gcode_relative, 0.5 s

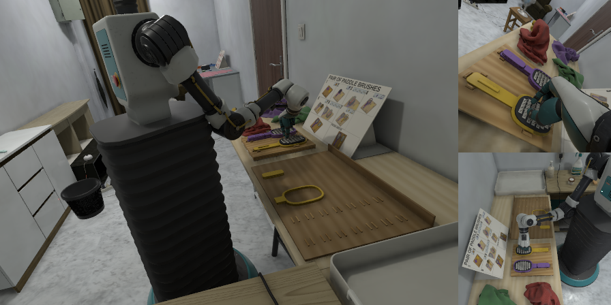R 524 -95 70, 0 0 -100, 43 90 0, 3, tips 15 34 124, 16 60 126, 6 43 74, -10 40 67, -21 39 60. Base. Camera -270 -858 525, 48 77 -42, 80 -58 -14

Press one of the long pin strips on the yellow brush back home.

G91 G1 X11.9 Y-5.6 Z2.7
M100 (index) 0.4 -0.9 -0.4
